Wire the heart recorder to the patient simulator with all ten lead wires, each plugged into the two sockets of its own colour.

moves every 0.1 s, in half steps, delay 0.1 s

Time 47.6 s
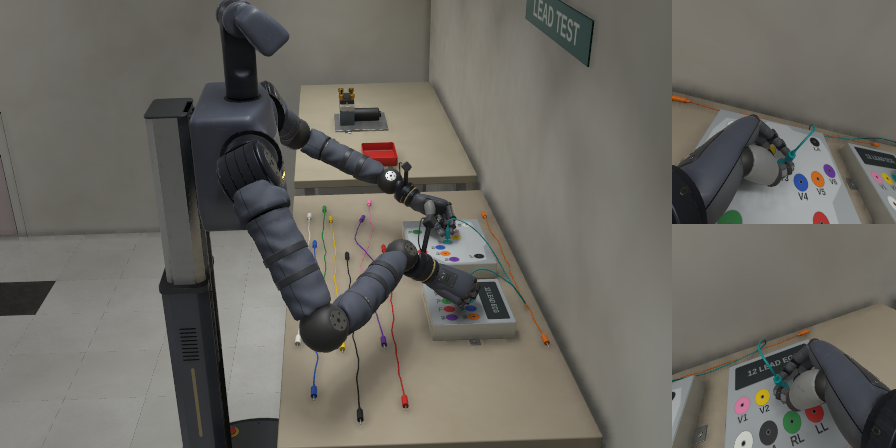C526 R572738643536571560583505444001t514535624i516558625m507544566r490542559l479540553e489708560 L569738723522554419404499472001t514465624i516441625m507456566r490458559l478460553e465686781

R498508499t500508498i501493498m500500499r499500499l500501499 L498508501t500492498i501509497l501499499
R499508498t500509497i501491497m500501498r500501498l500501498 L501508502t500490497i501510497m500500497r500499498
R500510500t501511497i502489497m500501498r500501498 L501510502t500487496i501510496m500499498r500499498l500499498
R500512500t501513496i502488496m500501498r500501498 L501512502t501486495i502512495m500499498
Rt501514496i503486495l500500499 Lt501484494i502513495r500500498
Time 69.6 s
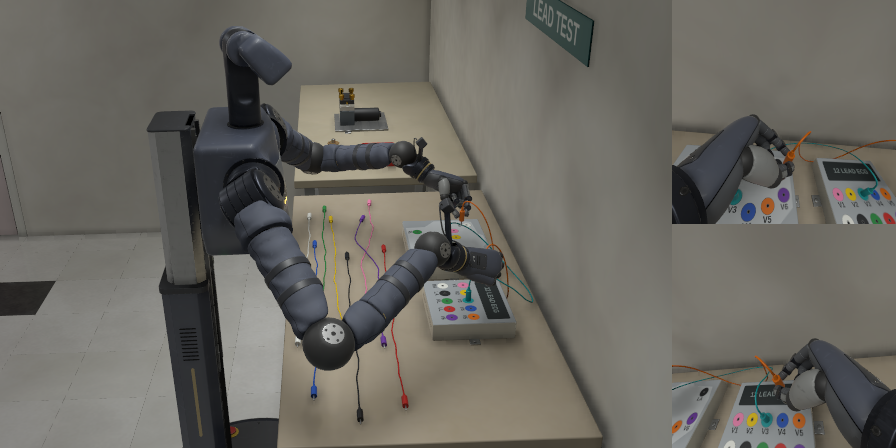C526 R577715628518565574597501476001t514535624i516558625m506544566r490542559l478540554e492704541 L574715702522565427404500471002t514465624i516442625m507456566r490459559l478460554e477703776

R471534485509548502500t501505498i501495498m500500501 L454532513494452493500
R480560489506542500500t501506498i501494498e457560531 L465558510495458495500t500494499i501507498m499500500
R490580493504530501500t501507498i501493498m500501499r500500499l500501499e456550529 L479578506495472497500t501493498i501507498m500500499r500499499l501499499e444558462
R495578495502516501500t501506498i501494498m500501498r500501498e462536521 L490576503498486499500t501491497i501508497m500500497r500499498e458538470
R498560499t501504499i501496499m500500499r500500499e474520511 L496560501t501493498i501507498l500499498e474522480
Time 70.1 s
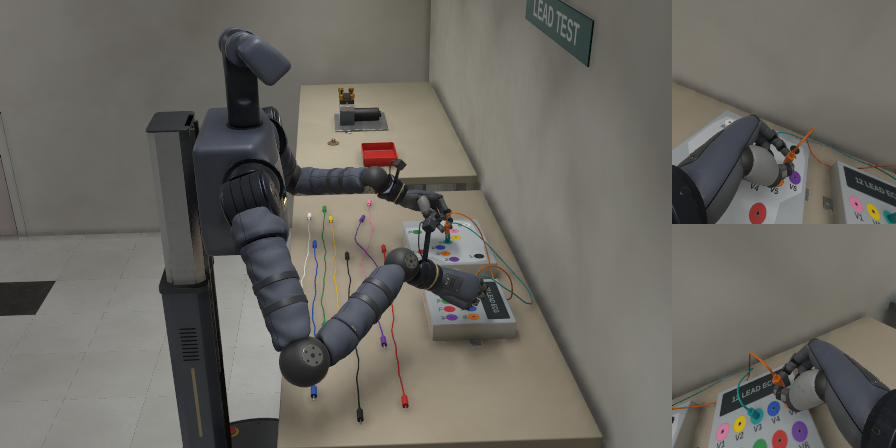C526 R572729624541561567584504445001t514535624i516558625m506544566r490542559l478541553e480717547 L566728706548560436419502441001t513465624i516443625m506456566r490458559l478459553e460717770

R498540501m500500501l501500501 L498540501t501496499i501504499m500500499l500500499e487512489
R500524500r500500501 L499526498m500500501r500500501l500500501
R500516500 L500518500m500500502
R500512500 L500512500l501501502
R498510501 L500510500
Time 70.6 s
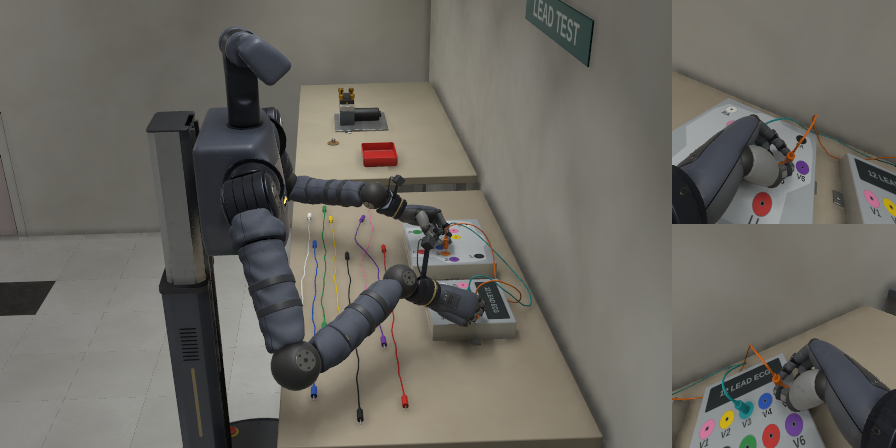C526 R572737624542561567583504444001t514535624i516558625m506544566r490542559l479541554e476721549 L565737706548560436419502441002t514466624i517442625m507456566r490458559l478459553e456720766

R500508500 L500508500
R500506500 L500506500
Lt499494498i500506498
Lt499493498i500507498l500499499
Lt500492498m500500499r500500499
